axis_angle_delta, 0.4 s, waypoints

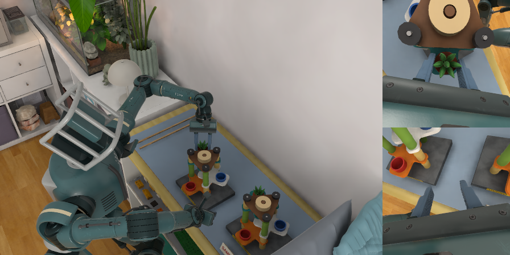R 436 105 126, 15 69 -71, 98 -22 0, 53. L 361 374 200, 6 -40 -91, -99 -13 0, 43. Base. Camera 654 -850 1480, -20 71 -68, 97 24 -3

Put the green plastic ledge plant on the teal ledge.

right position: 0.0 0.0 0.0; rotation: -0.99 0.10 0.06 0.1
left position: 0.0 0.1 -1.1; rotation: 0.30 -0.93 -0.19 0.1; gripper: 4.1
base: 0.0 0.0 0.0
